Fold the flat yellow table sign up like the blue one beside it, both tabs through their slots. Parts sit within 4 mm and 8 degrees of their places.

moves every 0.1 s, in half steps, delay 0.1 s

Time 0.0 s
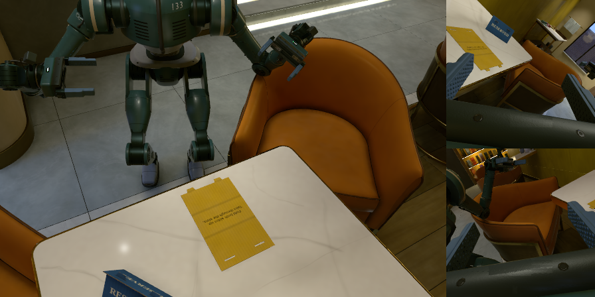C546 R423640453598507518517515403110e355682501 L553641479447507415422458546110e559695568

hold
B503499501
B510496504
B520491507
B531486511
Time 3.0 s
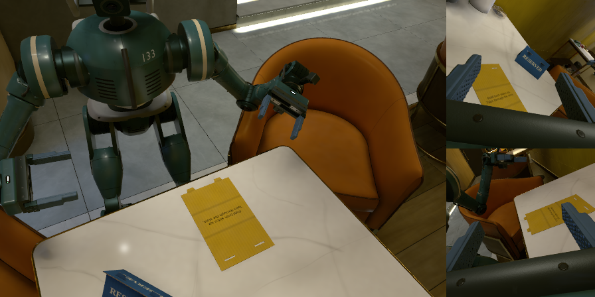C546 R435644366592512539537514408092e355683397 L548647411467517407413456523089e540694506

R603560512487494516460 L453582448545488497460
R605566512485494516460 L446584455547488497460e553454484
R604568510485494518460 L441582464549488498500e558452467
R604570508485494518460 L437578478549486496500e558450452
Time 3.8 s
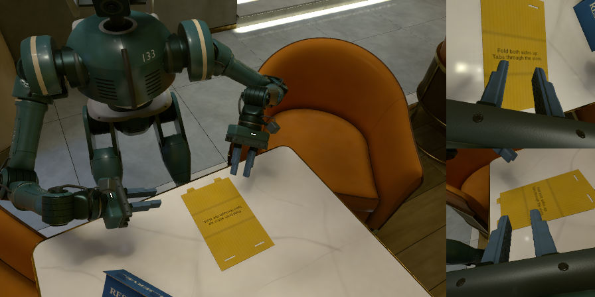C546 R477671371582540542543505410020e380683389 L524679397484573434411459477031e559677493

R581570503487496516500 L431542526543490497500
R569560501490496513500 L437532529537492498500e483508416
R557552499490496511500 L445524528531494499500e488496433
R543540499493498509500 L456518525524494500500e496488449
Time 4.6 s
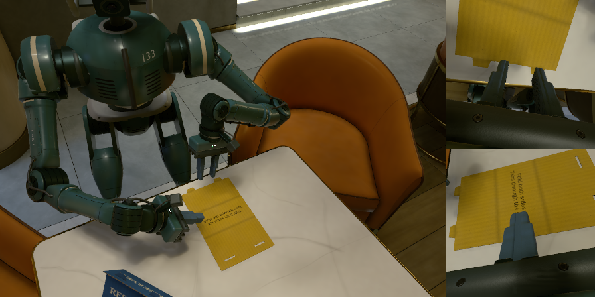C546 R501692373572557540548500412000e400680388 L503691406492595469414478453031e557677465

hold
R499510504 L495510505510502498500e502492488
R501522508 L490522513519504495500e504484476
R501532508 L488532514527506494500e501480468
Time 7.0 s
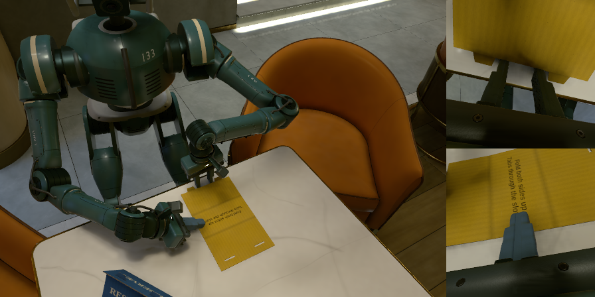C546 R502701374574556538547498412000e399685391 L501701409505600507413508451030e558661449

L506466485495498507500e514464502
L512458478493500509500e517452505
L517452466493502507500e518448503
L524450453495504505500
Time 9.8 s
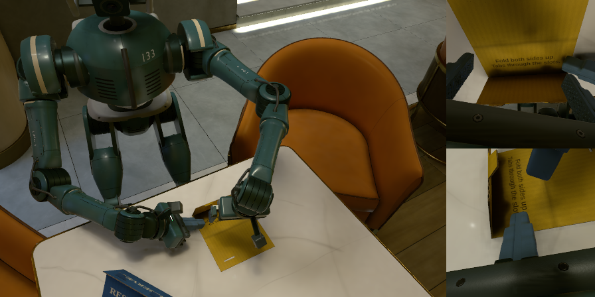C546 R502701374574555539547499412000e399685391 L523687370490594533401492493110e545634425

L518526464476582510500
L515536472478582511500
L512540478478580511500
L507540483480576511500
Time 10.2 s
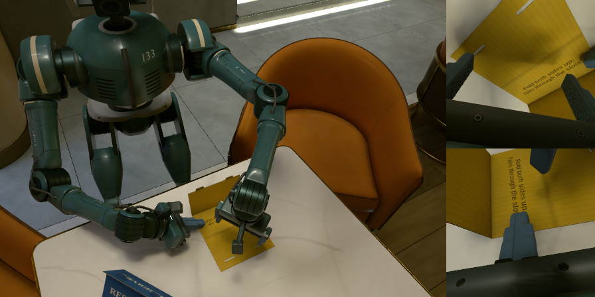C546 R502701374574555539547499412000e399685391 L527692363500598521415489551110e544635424

L504536488480568509500
L502532490485556508500
L501528494489542506500
L501522496493524503500
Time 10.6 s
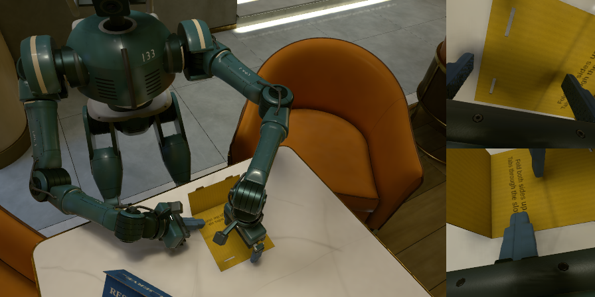C546 R502701374574555539547499412000e399685391 L528699360501600507450494586110e548639428

L500516498
hold
hold
hold
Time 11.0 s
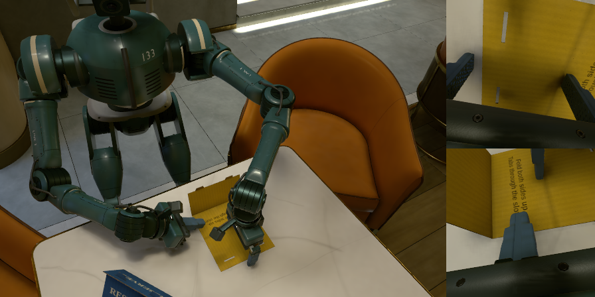C546 R502701374574556539547499412000e399685391 L528702360501600503459498591109e549640429

L493506507
L486502514
L486502514
L493502509503502505500
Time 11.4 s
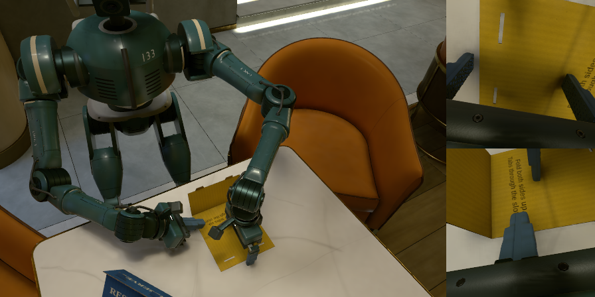C546 R502701374574555539547499412000e399685391 L526702361501600503459498591110e550640430

L497500504498500516500
L497496504491496529500
L492496501489486531500
L488494498490476527500
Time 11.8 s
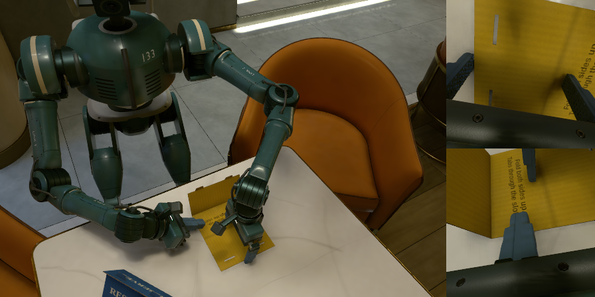C546 R502701374574555539547499412000e399685391 L526701361491600500459497591110e553641433

L490484498488480526500
L495470503485490532500
L496458510483496532500
L496450515483498530500
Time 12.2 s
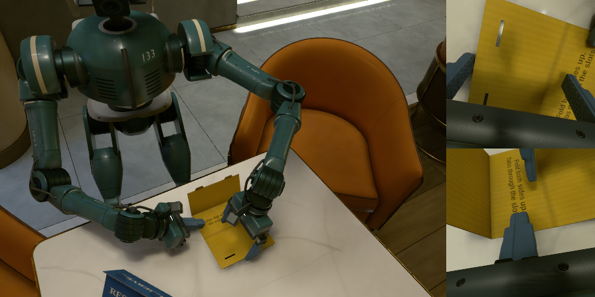C546 R502701374574555539547499412000e399685391 L524697361472595487449497586110e559643441

L490444525486500522500
L486442536492500515500
L482448548495502507500
L479458559498504502500
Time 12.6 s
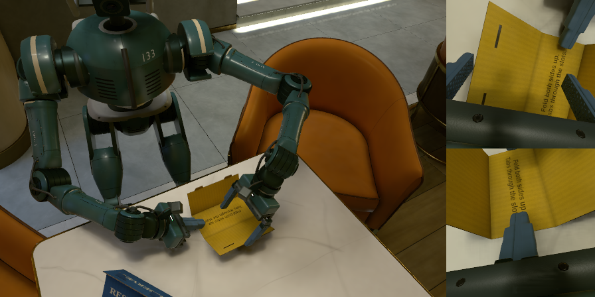C546 R502701374574555539547499412000e399685391 L522686366457587477450498587110e565643451

L475472571500504500500e522482552
L472486577500502500500e521486558
L473498567e516494551
L478510551e509498534
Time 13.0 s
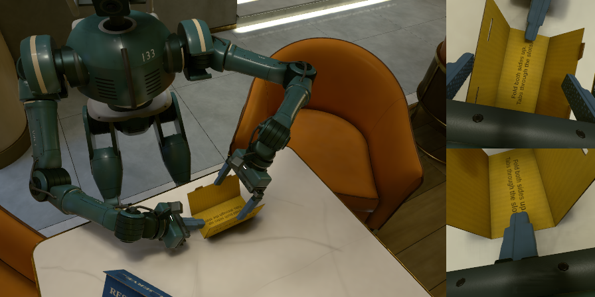C546 R502701374574555539547499412000e399685391 L517679380457587476452501588110e570640462

L486522526
L494532509502500500460
L503530494502500500460
L508524487502502500460
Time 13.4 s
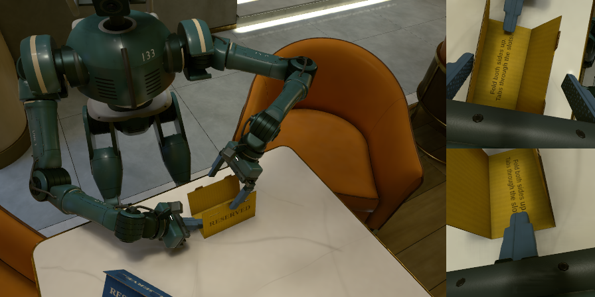C546 R502701374574555539547499412000e399685391 L514683387457587476452500588109e571640468

L509514483500502500460
L509506483500500500460
L509502483500500500490
L509502483500500500490
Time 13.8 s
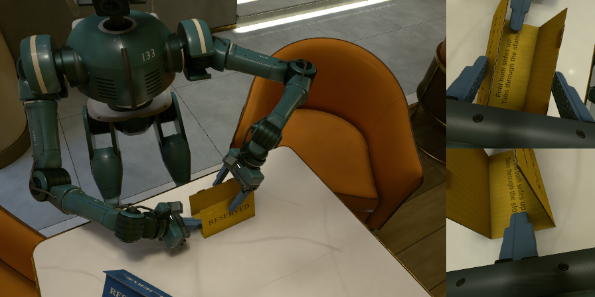C546 R502701374574555539547499412000e399685391 L515686384456587476452500588073e570641466

L509502481500500500490
L511500481500500500490
L511500481500500502490
L509500483500498502490
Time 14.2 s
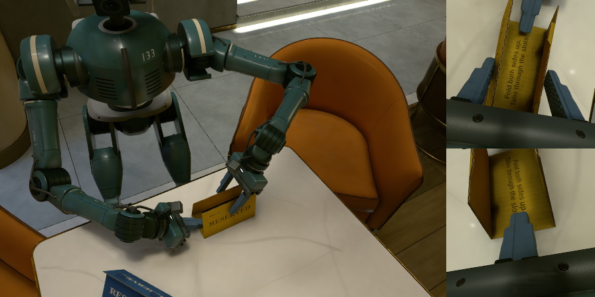C546 R502701374574555539547499412000e399685391 L517686381456587476453500588062e570642463

L506502489500500500473
hold
hold
hold
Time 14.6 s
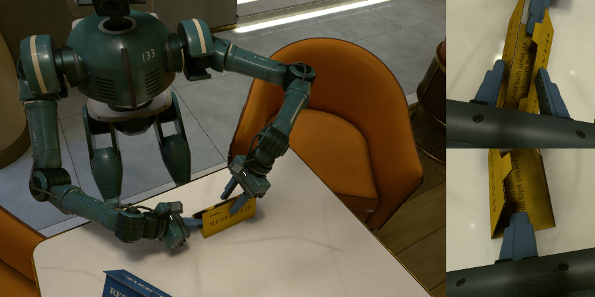C546 R502701374574555539547499412000e399685391 L519686379456587476453500588035e569642462

L497508504
L495512507
L497512506
hold
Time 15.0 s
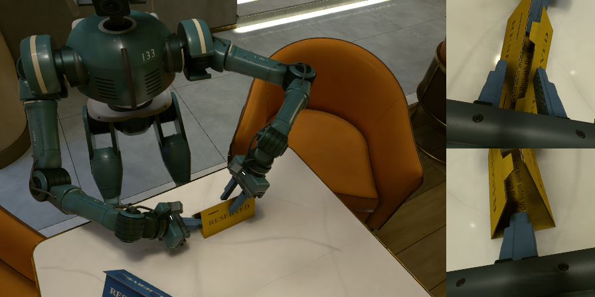C546 R502701374574555539547499412000e399685391 L518687379456587476453500588034e569642463

hold
hold
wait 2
L502504498
L502506498
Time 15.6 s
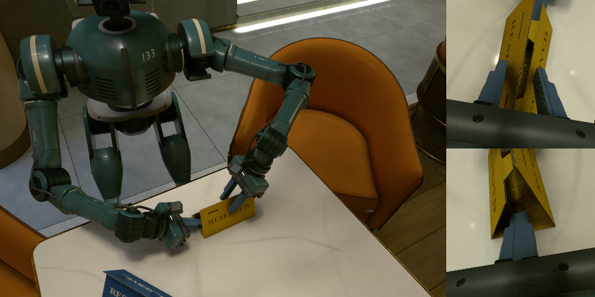C546 R502701374574555539547499412000e399685391 L518687380456587476452500588034e569642463

hold
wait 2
L500502500
L498504502
L497508504
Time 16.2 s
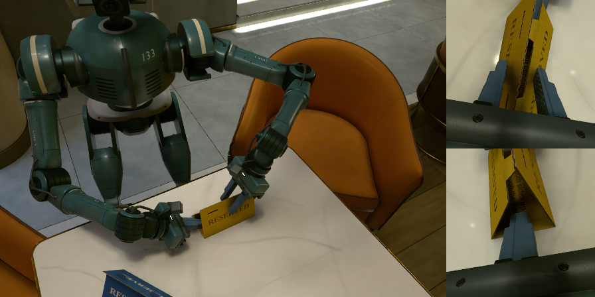C546 R502701374574555539547499412000e399685391 L518688380456587476452500588034e569643463

L497510504
L499510504
L499510504
L499510504
